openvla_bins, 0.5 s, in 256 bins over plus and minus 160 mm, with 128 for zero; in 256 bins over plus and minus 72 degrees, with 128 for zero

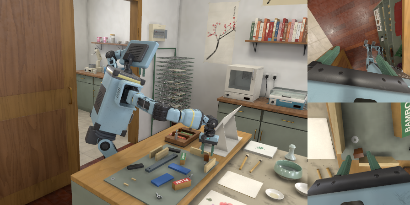R 334 316 1500, -5 96 26, -92 -14 36, 47. L -115 -269 2297, -4 96 26, 33 26 -91, 110. Base. Camera 742, 4 -96 -26

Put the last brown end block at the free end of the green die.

127 139 131 128 128 128 108 128 128 128 128 128 128 255 128 128 128
